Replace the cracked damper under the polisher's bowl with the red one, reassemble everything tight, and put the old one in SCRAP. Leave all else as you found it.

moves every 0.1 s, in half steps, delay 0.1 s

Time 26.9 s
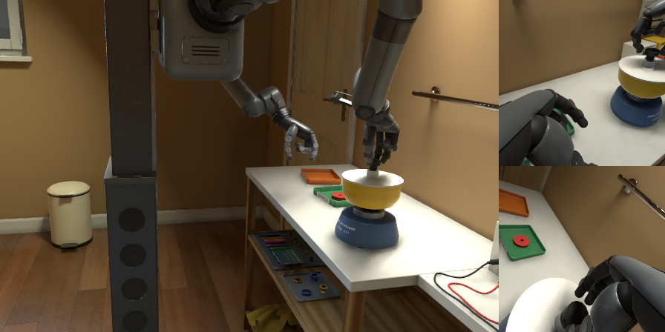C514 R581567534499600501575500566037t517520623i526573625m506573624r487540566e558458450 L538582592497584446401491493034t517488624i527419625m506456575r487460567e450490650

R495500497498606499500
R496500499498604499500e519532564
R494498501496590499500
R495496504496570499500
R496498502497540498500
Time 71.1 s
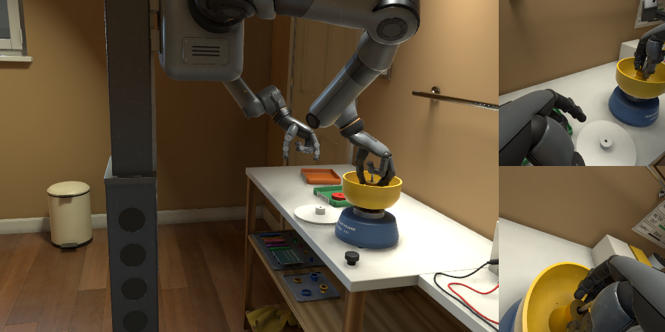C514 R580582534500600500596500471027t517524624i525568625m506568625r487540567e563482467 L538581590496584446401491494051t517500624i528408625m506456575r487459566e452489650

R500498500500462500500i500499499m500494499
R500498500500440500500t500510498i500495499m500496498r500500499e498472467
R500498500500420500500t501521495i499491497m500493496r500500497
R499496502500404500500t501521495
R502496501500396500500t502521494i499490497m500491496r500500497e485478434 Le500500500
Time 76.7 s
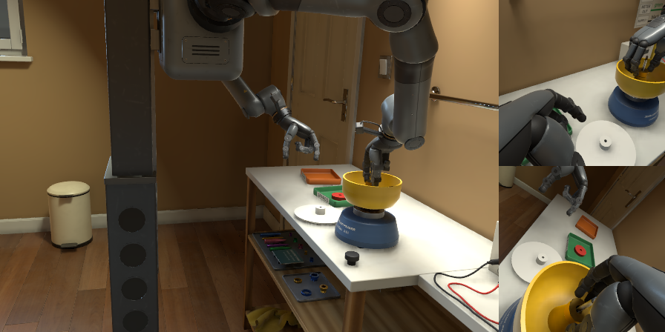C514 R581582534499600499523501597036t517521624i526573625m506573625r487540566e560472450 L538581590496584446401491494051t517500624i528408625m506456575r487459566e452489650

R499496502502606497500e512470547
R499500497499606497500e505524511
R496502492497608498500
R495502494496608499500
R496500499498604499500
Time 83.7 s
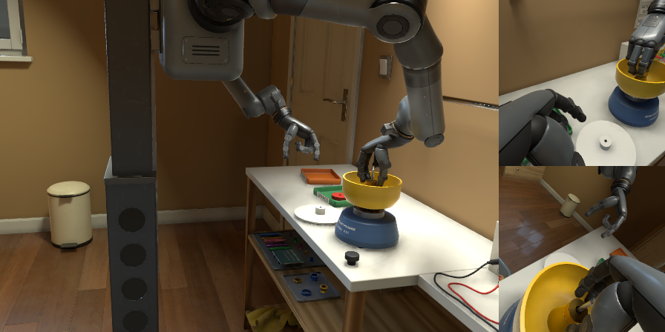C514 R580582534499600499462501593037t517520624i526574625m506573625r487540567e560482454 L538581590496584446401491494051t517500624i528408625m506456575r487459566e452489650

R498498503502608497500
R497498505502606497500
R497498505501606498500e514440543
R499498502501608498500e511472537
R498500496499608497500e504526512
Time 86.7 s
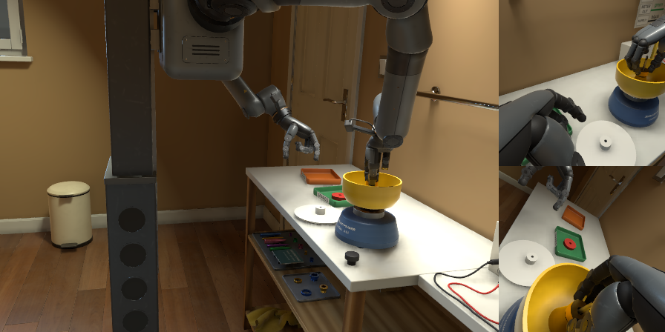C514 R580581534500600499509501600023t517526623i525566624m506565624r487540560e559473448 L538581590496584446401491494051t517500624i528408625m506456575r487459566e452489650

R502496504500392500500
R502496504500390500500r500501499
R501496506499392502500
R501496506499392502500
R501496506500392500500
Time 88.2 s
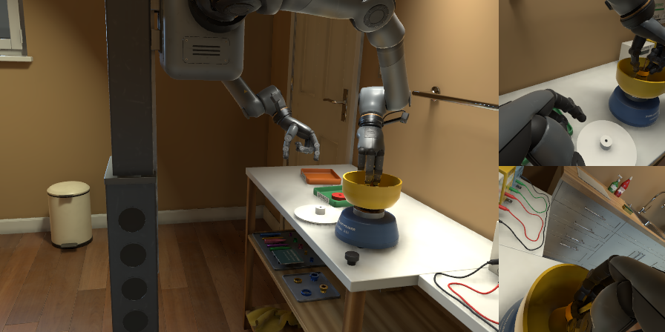C514 R581581534500600500496500400023t517526623i525566624m506566624r487542557e558474500 L538581591496584446401491494051t517500624i528408625m506456575r487459566e452489650

R496496499500428500500
R496496499500458500500
hold
hold
Rt501519495i499491498m500491497r500501499
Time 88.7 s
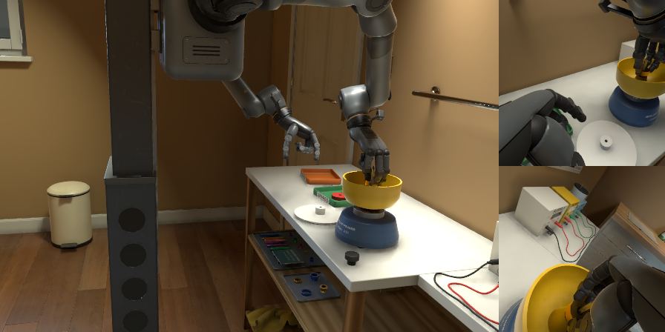C514 R581581534500600499531499405023t517526623i525566624m506565625r487542557e558469501 L538581591496584446401491494051t517500624i528408625m506456575r487459566e452489650

Rt500507498i500497499m500497499r500500499
R497498501500506500500t500499500i500501500m500501500r500499500
R497498501500514500500t500499500i500501500m500501500r500499501
R496498502503528499500t500499500i500502500m500502500
R498500503503544499500t500499500i500503500m500503500
R499502502500564500500t500496500i501505500m500506500r500500501
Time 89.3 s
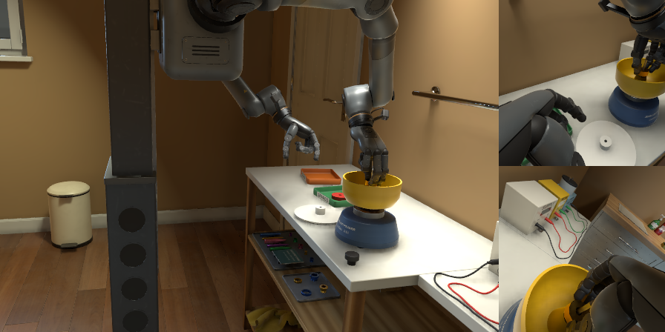C514 R580581533500600500515500401028t517523624i525568624m506567625r487542557e558470501 L538581590496584446401491494051t517500624i528408625m506456575r487459566e452489650

R499502502500584500500i501506500r500499505
R499502502502598501500i500503500r500499505
R500500500502604501500t500499500r500499506
R501500498500608500500i500499500r500500505
R501500498500608500500
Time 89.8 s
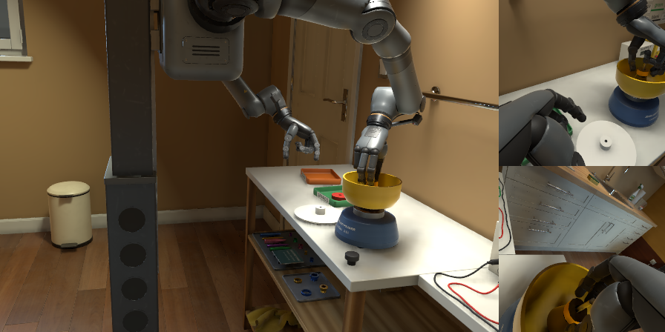C514 R580581534500600499427500432037t517520624i526573624m506573625r487540564e559485494 L538581590496584446401491494051t517500624i528408625m506456575r487459566e452489650

R501500498501608498500r500500502
R500500500501608498500
R500500500503608499500e513496414
R500500500503610499500
R500500500503608499500 L498500499
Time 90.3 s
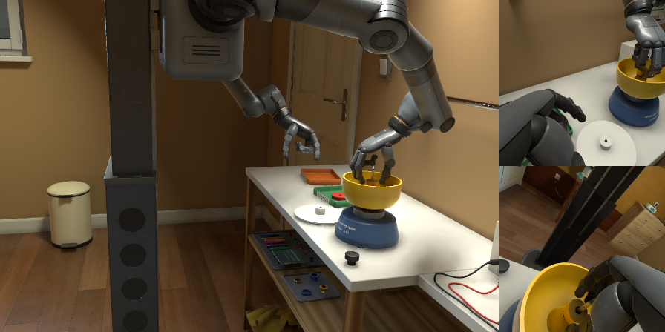C514 R580581534500600499404501528037t517520624i526573624m506573625r487540566e562486473 L538581590496584446401491494051t517500624i528408625m506456575r487459566e452489650

R500500500503608499500
R500498500503610499500
R499498502503610499500
R499498502501608498500
R496498502501608498500
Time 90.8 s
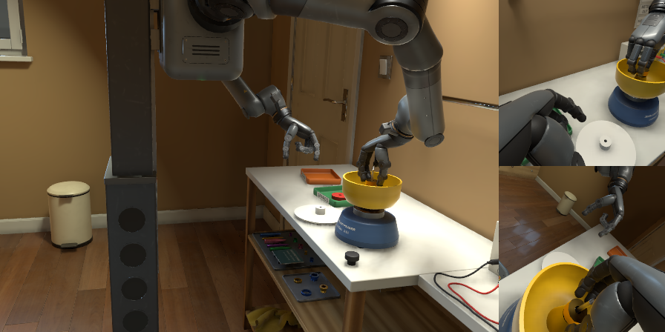C514 R581581534499600499475501597037t517520624i526573624m506573625r487540566e559481449 L538581590496584446401491494051t517500624i528408625m506456575r487459566e452489650

R495498504501608498500
R495498507503608499500e514424536 Le500500500
R498496506502608497500e517430560
R500498500499608497500t500501500e512472547
R498500496498608496500e506526523
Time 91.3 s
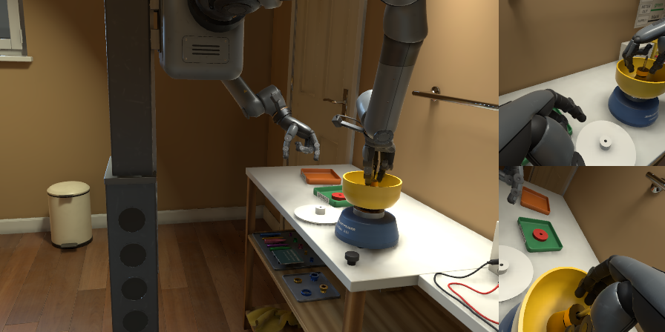C514 R581581535499600501563500578038t517518624i526573624m506573625r487540566e561467454 L538581590496584446401491494051t517500624i528408625m506456575r487459566e452489650

R496502492497606498500
R495502494496592499500t500503499
R494502498498572499500t500501500
R494500501498540499500e504518527
hold
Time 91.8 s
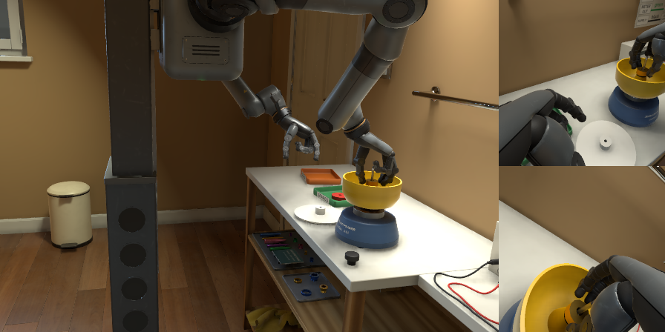C514 R580581534499600501600501505036t517521623i526573624m506573625r487540566e562476461 L538581590496584446401491494051t517500624i528408625m506456575r487459566e452489650

hold
hold
R500498500
hold
R501498503
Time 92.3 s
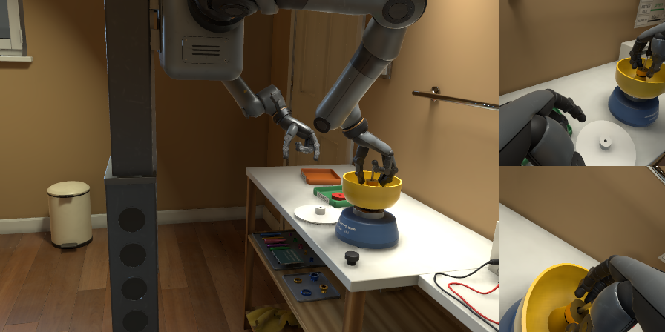C514 R580581534500600500600500503036t517521624i526573624m506573625r487540566e563476463 L538581590496584446401491494051t517500624i528408625m506456575r487459566e452489650

hold
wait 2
Rt500505500i500496500m500494500
hold
R500500500500496500500t500505500i500496500m500494500
R500500500500490500500t500499500i500496500m500494500
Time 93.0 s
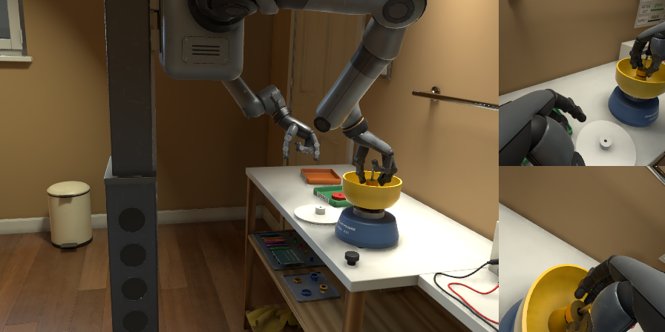C514 R580581534500600500600500503030t517523624i526570624m506569625r487540566e563476463 L538581590496584446401491494051t517500624i528408625m506456575r487459566e452489650

R501498498501478498500i500496500m500499499
R501498498500462500500i500496500m500500499
R500498500500440500500i500498500
R500498500500420500500t501511498i500497499m500494499r500500499e490488447
R500498500500404500500t501520495i499493498m500489497r500500497
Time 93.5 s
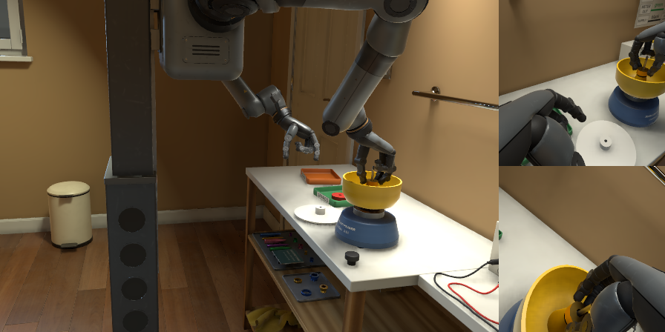C514 R580581534500600500591500541028t517522624i525566625m506567624r487540566e561473455 L538581590496584446401491494051t517500624i528408625m506456575r487459566e452489650

R501498498500394500500t502527492i499489497m500487496
R503498499500392500500i499490497m500488495r500500497
R506498499500390500500i499490497m500487495r500500497
R506498499500388500500t501525492e500528500
R506498499500390500500r500500497
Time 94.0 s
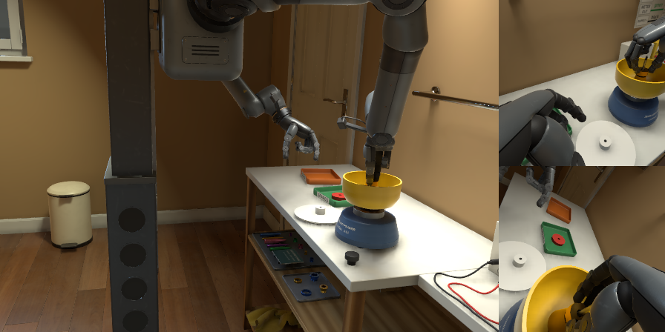C514 R580581534501600499525500597023t518525624i525564624m506565625r487540562e559472448 L538581590496584446401491494051t517500624i528408625m506456575r487459566e452489650

R507498500499390502500
R506500502499390502500t499525492r500501497
R506500502500390500500
R505500503500390500500
R505500506500388500500m500486494r500501498
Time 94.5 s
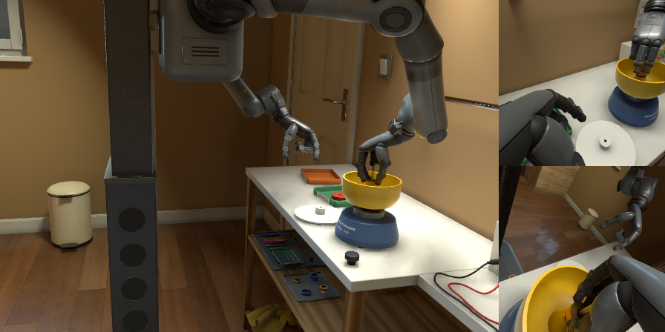C514 R579580533500600500428500570023t518525623i525564624m506565625r487541558e562480461 L538581590496584446401491494051t517500624i528408625m506456575r487459566e452489650

R505500506500388500500
R503500507498390499500e489508604
R502500508498390499500
R500500507498388499500
R500500507500390500500
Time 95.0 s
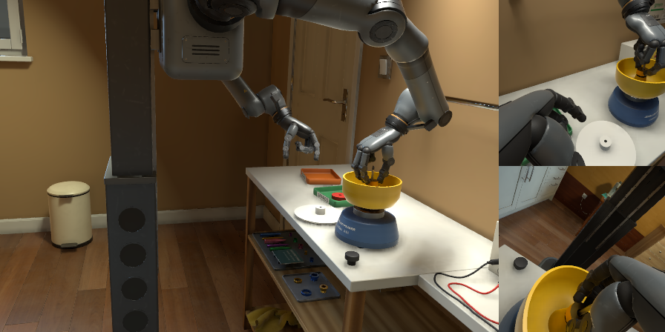C514 R580580533500600500407500463023t518525623i525564624m506565625r487542556e560483491 L538581590496584447401491494051t517500624i528408625m506456575r487459566e452489650

R497498508500390500500
R495498507500388500500
R495498507500388500500
R494496505498390499500e496454517
R494494505500406500500e498460506
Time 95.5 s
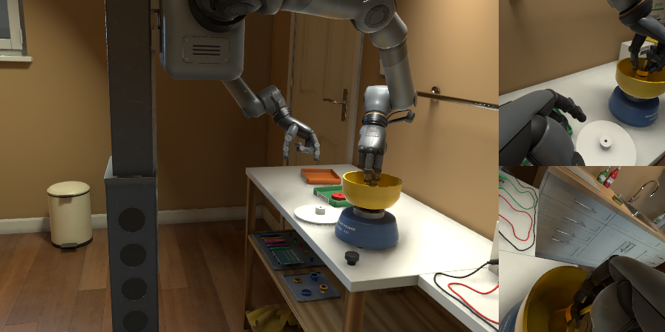C514 R581580533500600500475500403023t518525623i525564624m506565625r487542556e558475500 L538581590496584446401491494051t517500624i528408625m506456575r487459566e452489650

R495494504500428500500
R494498501500458500500
Rt503520493i499490497m500487495r500501500
hold
hold
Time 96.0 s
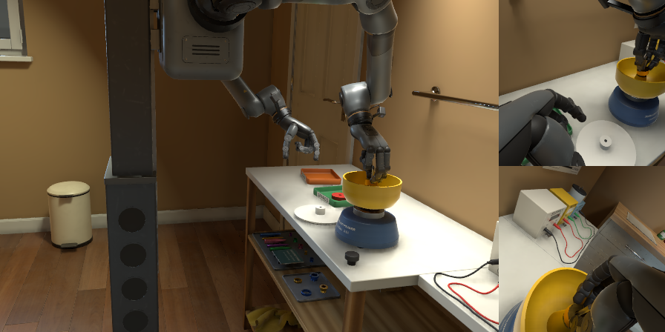C514 R581579533501600499530499405015t516531622i525562624m506563625r486543556e558467501 L538581590496584446401491494051t517500624i528408625m506456575r487459566e452489650

R494504501t502516495i499493498m500490496
R493506503t500505499i500498500m500497499
R493508503502504501500t500499500i500501500m500501500
R493508503502512501500i500501500m500502500
R494510501499526502500t500497500i500502499m500502499
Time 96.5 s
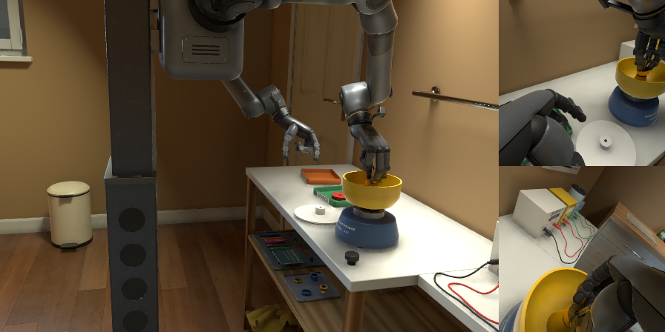C514 R581579533501600500529500404016t517531622i525563625m506564625r486543556e558467500 L538581590496584446401491494051t517500624i528408625m506456575r487459566e452489650

R493512503499542502500t499496500m500502499
R495510504502566501500t500492501i501505500m500506500r500499501
R498510503502586501500t500488502i501508501m500507501r500499505
R501510503502598501500t501485502i501508500m500505500
R501510503500606500500t501484503i500504501r500499505
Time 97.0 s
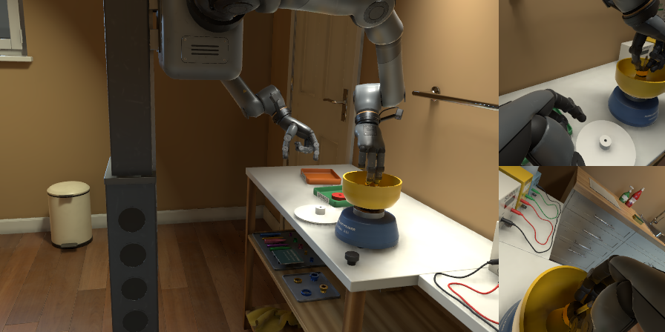C514 R580579533500600500480500402024t516530621i526569624m506570625r487542558e559476498 L538581590496584446401491494051t517500624i528408625m506456575r487459566e452489650

R501508503500610500500i500501500r500499505
R499500502502608501500t500501500r500499505
R498498499502592501500t500505500r500499504
R498500499502572501500
R500500500500542500500t500503500
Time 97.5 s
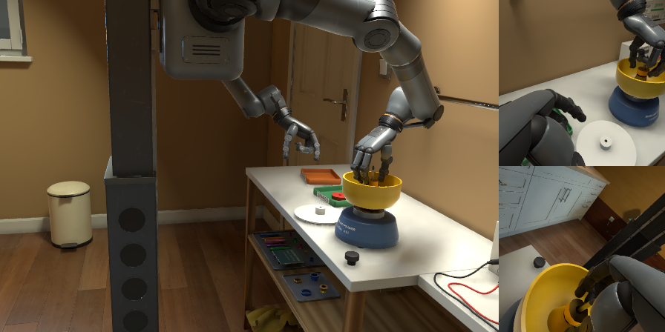C514 R580580534500600499408500461039t517517624i526573625m506573624r487541566e560487488 L538581590496584446401491494051t517500624i528408625m506456575r487459566e452489650

hold
hold
hold
hold
hold
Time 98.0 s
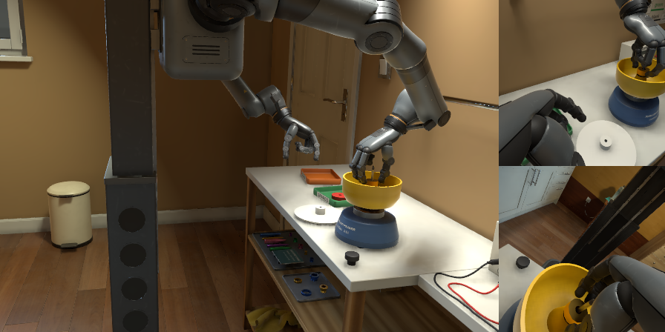C514 R580581534500600499402500478036t517520624i526573625m506573624r487540567e561488485 L538581591496584446401491494051t517500624i528408625m506456575r487459566e452489650

hold
R498502499
R498502499
hold
hold
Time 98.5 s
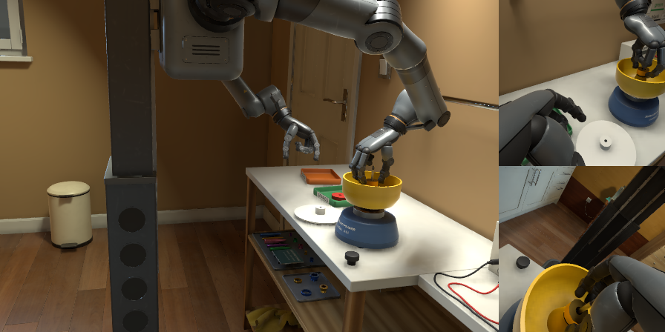C514 R580581534500600499402500478036t517520624i526573625m506573624r487540567e561488485 L538581590496584446401491494051t517500624i528408625m506456575r487459566e452489650

Rt500504500i500498500m500498500
R500500500503500499500t500506500i500496500m500495500
R500498500503496499500i500496500
R500498500500490500500t500505500i500496500m500495500
R498498499500478500500t500500499i500496500m500495500
R498498499500462500500i500496500m500495500
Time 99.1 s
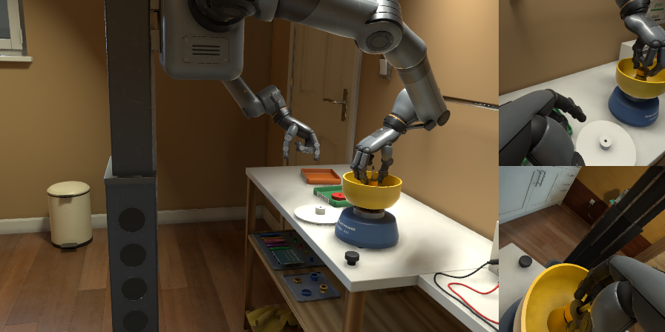C514 R580581534500600500404500472027t517525624i525569625m506567624r487540567e561487485 L538581590496584446401491494051t517500624i528408625m506456575r487459566e452489650

R500498500498440499500t500502499i500501500m500499500e493484542
R499498502498420499500t501513497i500497499m500497498r500500499
R499498502498404499500t502522495i499493498m500493497r500500497
R500498500500392500500t502526492i499488497m500489495
R498496499500386500500r500500497
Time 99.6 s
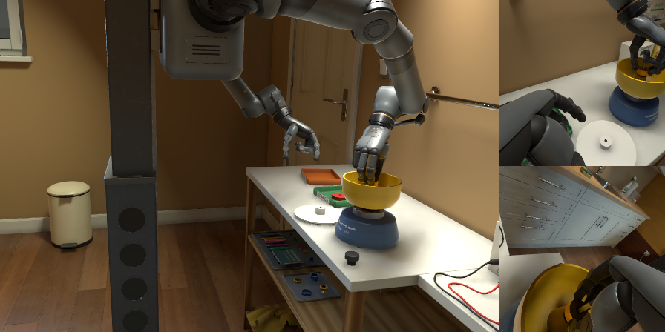C514 R580580534500600501454501411023t517527623i525568624m506566624r487540564e559480496 L538581591496584446401491494051t517500624i528408625m506456575r487459566e452489650

R497494498498388499500m500488495r500500497
R498496499498406499500r500500497e495444518
R498496499500428500500r500500497
R498496499500460500500i499488496r500500497
R499498497
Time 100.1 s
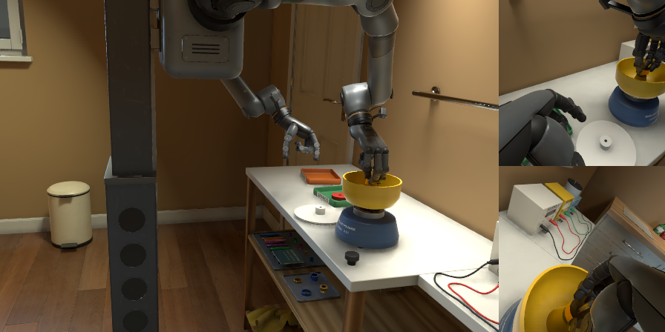C514 R580579534500600500529500404023t517527623i525567625m506566624r487540560e558469500 L538581590496584446401491494051t517500624i528408625m506456575r487459566e452488650

Rr500501497
hold
hold
R500496500t503524493r500501499
R500490500
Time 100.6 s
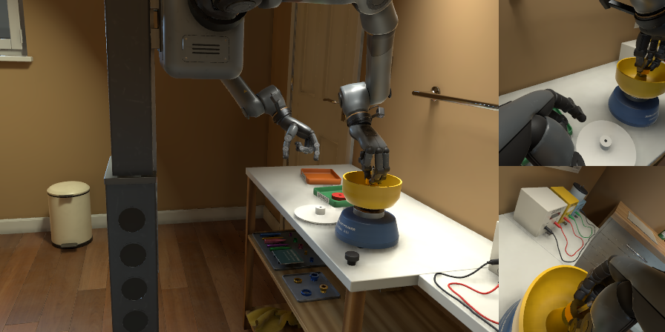C514 R580579533500600500530500405023t516527623i525567624m506566624r487541557e558467500 L538581590496584446401491494051t517500624i528408625m506456575r487459566e452489650

R500472500
R500454500
R500436500
R498426499500506500500
R498428496500520500500
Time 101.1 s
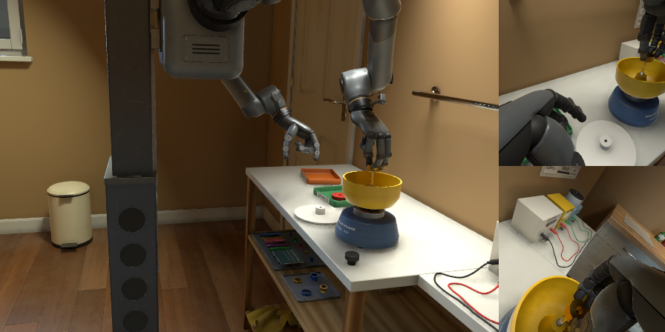C514 R580566533500600500528500404023t516527624i525567624m506566624r487542557e558457496 L538581590496584446401491494051t517500624i528408625m506456575r487459566e452489650

R500440490500536500500
R502460472499556502500
R505480450499572502500
R505496426500580500500e515510440
R504506409500584500500e513508421
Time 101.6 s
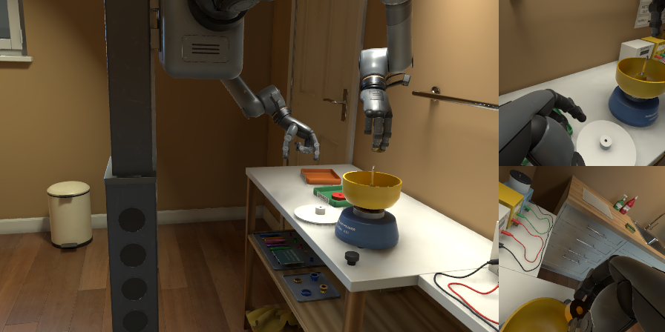C514 R581556523501600500473500404023t516527624i525567624m506566624r487542557e561455485 L538581591496584446401491494051t517500624i528408625m506456575r487459566e452489650

R505508401502586501500e511510410
R505510401502586501500e506522395
R504514409500586500500e499528392
R504522416500584500500
R504540435502586501500
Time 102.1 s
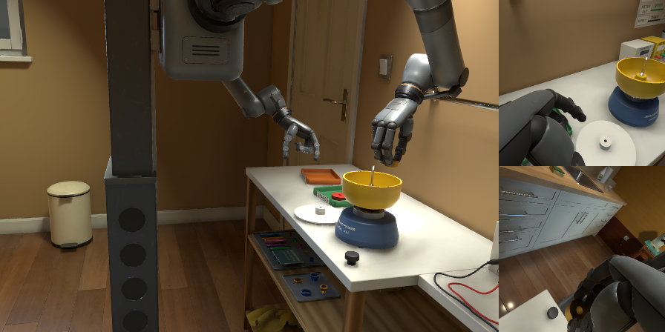C514 R582559500501600500415501447023t516527624i525567624m506566624r487542557e562459463 L538581590496584446401491494051t517500624i528408625m506456575r487459566e452489650

R502560455501586503500
R503578475500586500500
R502590487500586500500
R501596491500586500500
R501598491501586498500t504524492i499488497r500501500
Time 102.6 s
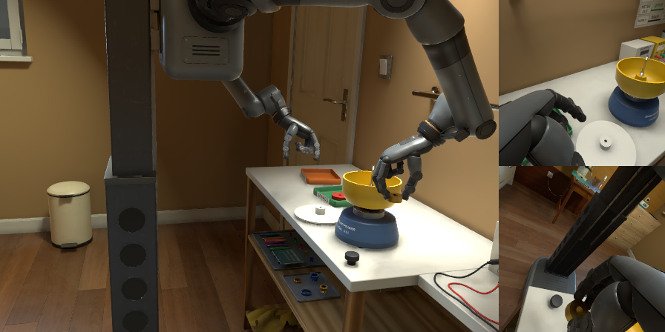C514 R582582490499600499407500536023t516527624i525567624m506566624r487542557e558477445 L538581590496584446401491494051t517500624i528408625m506456575r487459566e452489650

R501596491502584497500e477558463
R500596493501584498500e473558465
R500594493501576498500e472560471
R502588494502562497500
R501572498502540497500
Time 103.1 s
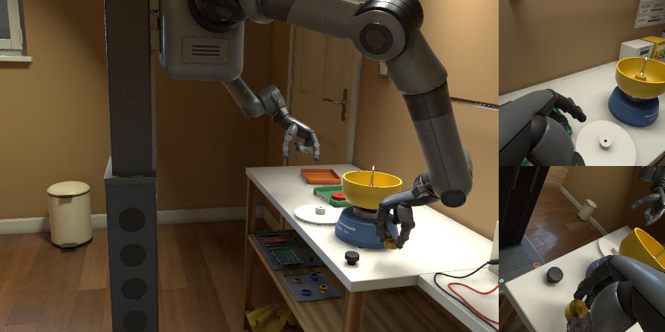C514 R582608487499600499455500589023t517527623i525568625m506566624r486543557e551493437 L538581590496584446401491494051t517500624i528408625m506456575r487459566e452488650

R499558502499522497500
R499540504
R499524504501502498500
R501512503
R500508500
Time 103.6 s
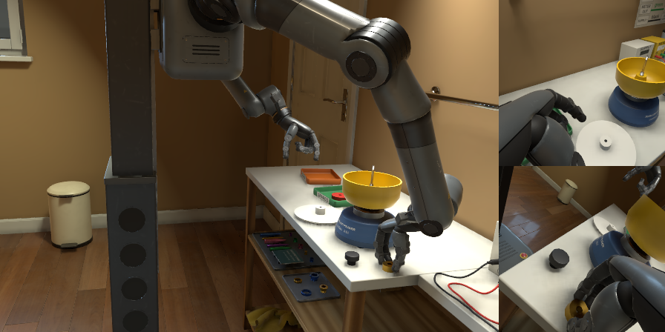C514 R582618487500600500464500593023t517527623i525567624m506566624r486543557e548502439 L538581590496584446401491494051t517500624i528408625m506456575r487459566e452489650

hold
R497504501
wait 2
R497504501500498500500t501512497i499494499m500494498
Rt499500500i500499500m500499500
Rt500499500i500501500m500501500
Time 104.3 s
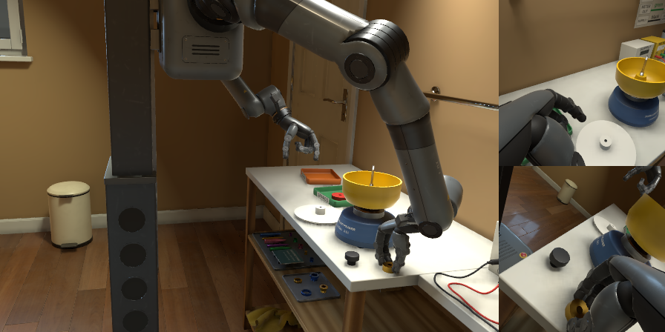C514 R582618487500600500464500593023t517527624i525568625m506566624r486543557e548502439 L538581590496584446401491494051t517500624i528408625m506456575r487459566e452489650

Rt500499500i500502500m500502500
R499496502t501499500i500503500m500502500
R499482502t500498500i500503500m500503500
R502462501t500491500i501508500m500509500r500499504
R499444502t500487500i501513500m500513500r500499505
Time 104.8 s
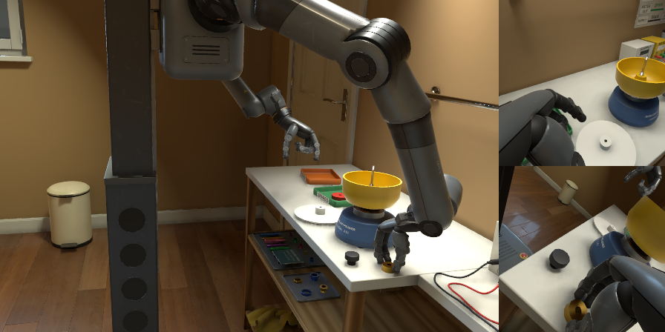C514 R582616488500600500464500593030t517524624i526571625m506569624r486543557e549498437 L538581590496584446401491494051t517500624i528408625m506456575r487459566e452489650

R499424504t500487500i501512500m500513500r500499505
R498410506500498500500i501507500r500499505
R499400509m500504500r500499505
R498398511r500499504
R500396510499498502500
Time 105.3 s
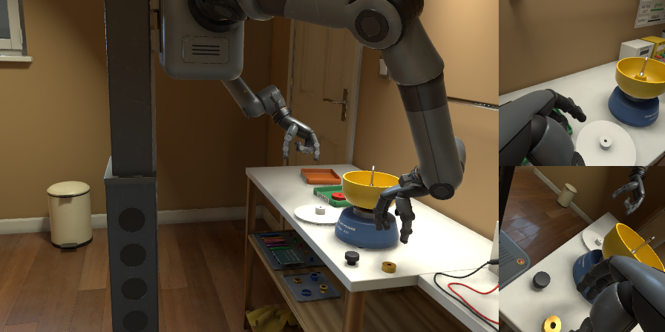C514 R582595489501600500463501593057t517510624i527584625m506583624r487541564e549483430 L538581590496584446401491494051t517500624i528408625m506456575r487459566e452489650

R499396512502496501500
R498400513502496501500e490434490
R498408521e492442497
R498432538499498502500
R496460555
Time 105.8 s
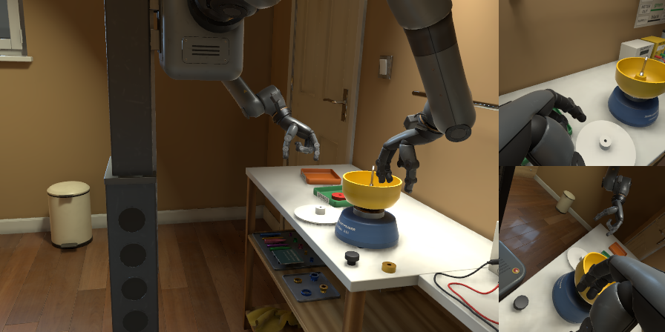C514 R582568493501600500461500592058t517509624i527584625m506584624r487541566e546464426 L538581590496584446401491494051t517500624i528408625m506456575r487459566e452489650

R495486579500498500500
R496502591502498501500
R495508599502496501500
R494510598
R494510590
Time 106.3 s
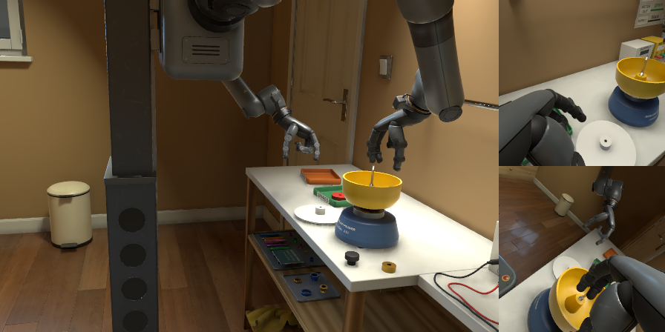C514 R581564514500600500459500591058t517509624i527584625m506584624r487541566e553464436 L538581590496584446401491494051t517500624i528408625m506456575r487459566e452489650

R493508580500498500500
R496504558
R497504537
R499502516501500498500
hold
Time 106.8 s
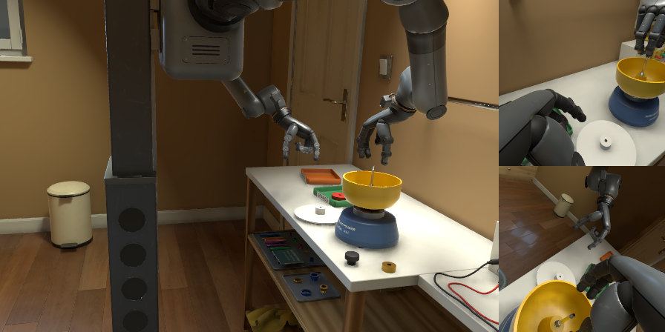C514 R579566534500600499457500591058t517509624i527584625m506584624r487541566e560467450 L538581590496584446401491494051t517500624i528408625m506456575r487459566e452489650

hold
hold
R500510500t500503500i500497500m500497500
R500524500t500505500i500495500m500495500
R501540498m500495500
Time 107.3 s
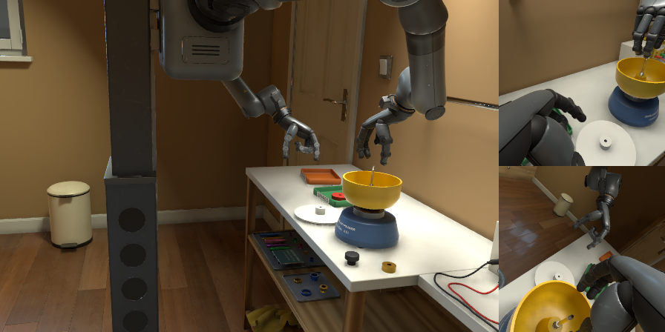C514 R580566533500600500458500591058t517509624i527584625m506583625r487541566e560468450 L538581590496584446401491494051t517500624i528408625m506456575r487459566e452489650

R501552498t500504500i500495500m500495500
R499560497t500504500i500495500m500495500
R501558498t500504500i500495500m500495500
R500550500t500504500i499495500m500495500
R500540500t500504500i499495500m500495500
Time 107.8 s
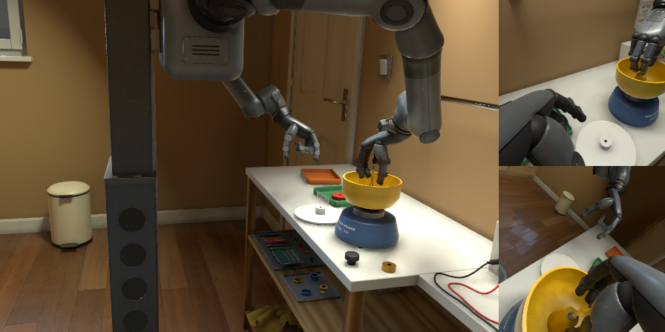C514 R580580533500600500457500590043t517516624i526576625m506575625r487541566e560478453 L538581590496584446401491494051t517500624i528408625m506456575r487459566e452489650

R500526500t500504500i499495500m500495500
R500512500t500504500i499494500m500495500
R497506501t500505500i499494500m500495500
R498502499t500505500i499494500m500495500
Rt500505500i499494500m500495500
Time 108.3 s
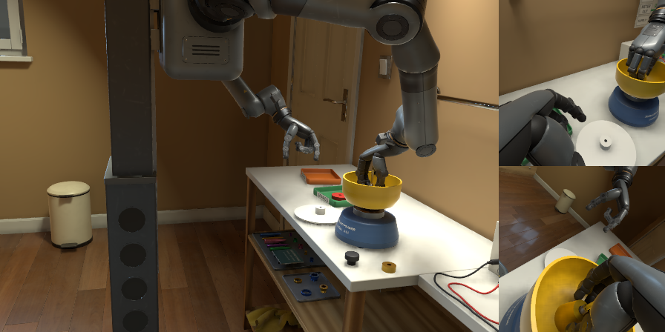C514 R580587533500600500457500590028t517523624i525567625m506567625r487541566e560483454 L538581590496584446401491494051t517500624i528408625m506456575r487459566e452489650

Rt500505500i500499500m500501500
Rt500509498i500495498m500496498r500500499
R501500498t501518495i499490497m500491496r500500497
Rt502524492i499485495m500487495
Rr500500497
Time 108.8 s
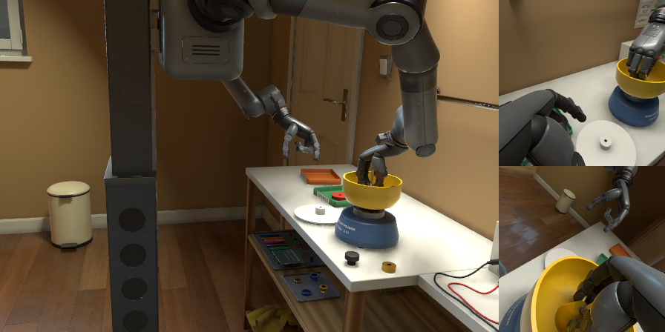C514 R580587533500600500457500590023t517526624i525565625m506566624r487541564e560483454 L538581590496584446401491494051t517500624i528408625m506456575r487459566e452489650

R500496500t502524492i499485495m500486495r500500497
R500488500
R500472500r500500497
R500456500
R500438500t503524492r500501497
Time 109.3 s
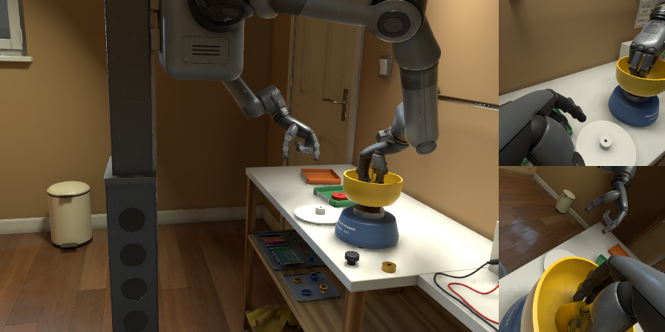C514 R580584533500600500458500591021t517527624i525564625m506565625r487541561e560481453 L538581590496584446401491494051t517500624i528408625m506456575r487459566e452489650

R500424500
R501418498
R498416499i499487496r500501498e493440488
R498420499e490442486
R499426497e489452485
